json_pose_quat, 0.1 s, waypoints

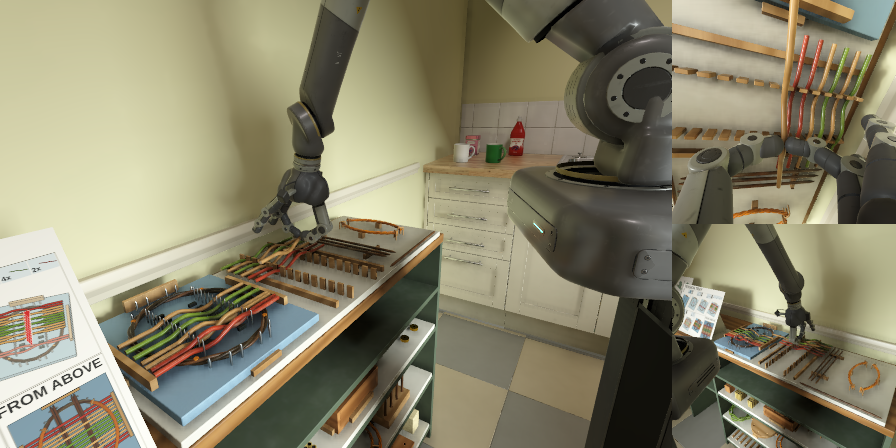R 567 -257 97, 19 -13 -97, 94 -26 21, 1, tips 0 -13 158, 30 106 171, 0 11 160, -30 104 171. Base. Camera 309 518 390, 20 -93 -31, -98 -20 -4
{"arm": {"position": [0.567, -0.257, 0.097], "rotation": [0.107, 0.792, 0.599, 0.036], "gripper": 0.001, "thumb": [0.000, -0.013, 0.158], "index": [0.030, 0.106, 0.171], "middle": [0.000, 0.011, 0.160], "ring": [-0.030, 0.104, 0.171]}, "base": [0.000, 0.000, 0.000]}

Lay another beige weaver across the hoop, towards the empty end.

{"arm": {"position": [0.586, -0.226, 0.105], "rotation": [0.100, 0.683, 0.722, 0.051], "thumb": [0.000, -0.008, 0.156], "index": [0.030, 0.098, 0.175], "middle": [0.000, 0.005, 0.156], "ring": [-0.030, 0.097, 0.175]}}
